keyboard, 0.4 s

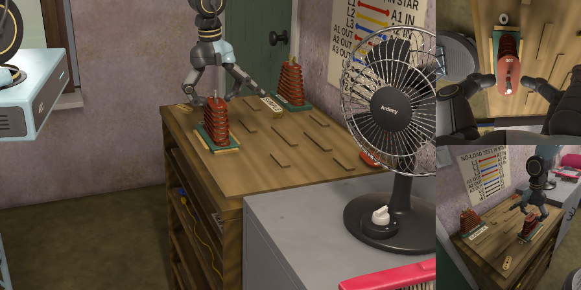R -12 518 1389, 7 100 2, 95 -7 29, 46, tips 0 -36 157, 30 124 157, 0 34 160, -30 123 158. Camera 642, -1 42 91, 100 1 0

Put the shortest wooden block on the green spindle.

> a4 r19 w10 q1
